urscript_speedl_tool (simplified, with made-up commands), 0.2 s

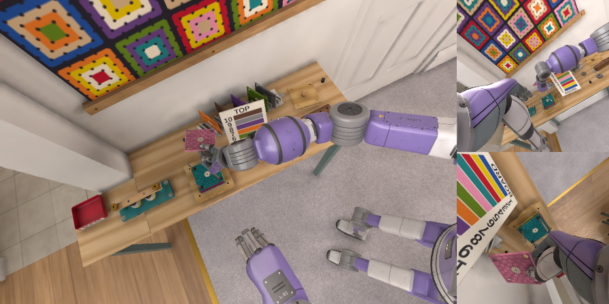R -200 721 276, -74 26 62, -10 87 -48, 2, tips 15 38 124, 24 55 126, 6 56 124, -10 42 56. L -5 520 -42, -16 98 7, 50 14 -85, 96, tips 15 12 123, 21 -106 124, 4 -106 125, -13 -107 122. Base. Camera 926, -15 93 34, 99 16 0

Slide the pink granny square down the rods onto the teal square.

right: speedl(in_tool([-0.057, 0.074, -0.061, 0.17, -0.33, -0.62]), a=5)
right: rq_move(255)
right: set_thumb([0.000, 0.000, 0.000])
right: set_index([0.000, 0.000, 0.000])
right: set_middle([0.000, 0.000, 0.000])
right: set_ring([0.000, 0.000, 0.000])
left: speedl(in_tool([0.000, 0.000, 0.000, 0.00, 0.00, 0.00]), a=5)
left: rq_move(0)
left: set_thumb([0.000, 0.000, 0.000])
left: set_index([0.000, 0.000, 0.000])
left: set_middle([0.000, 0.000, 0.000])
left: set_ring([0.000, 0.000, 0.000])
set_base([0.000, 0.000, 0.00])
